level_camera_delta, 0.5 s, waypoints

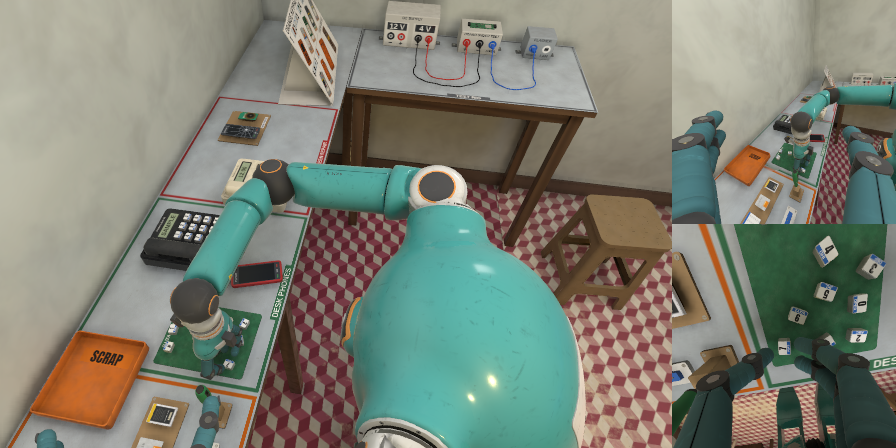R -223 836 336, 0 100 0, 32 0 95, 22, tips 0 -20 146, 12 19 147, -12 19 147. L -199 457 110, -31 17 93, 95 14 29, 126, tips 0 75 145, 12 -74 147, -12 -74 147. Base. Camera 879, 0 77 64, 100 0 0

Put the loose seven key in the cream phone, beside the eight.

R502517500500500499501t500500500i500499500m500500500 L500500500 B500500500
